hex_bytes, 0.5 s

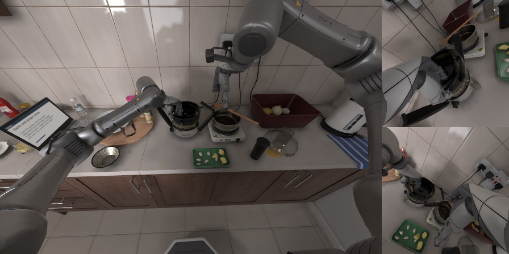R 104 237 413, 0 100 0, -5 0 100, 104, tips 9 -10 133, 25 112 135, 7 113 135, -11 113 131. L -86 444 556, 1 100 2, -74 2 -67, 21, tips 15 -31 134, 23 -68 135, 7 -69 136, -11 -72 131. Base. Head -3 43. Camera 599, 0 68 73, 100 0 0

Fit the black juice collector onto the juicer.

8008008008008008000008008008008008008008008008008008008008017F880A800800800BBE7EC9AE88B80D6F785180274483780279480F800800800800800
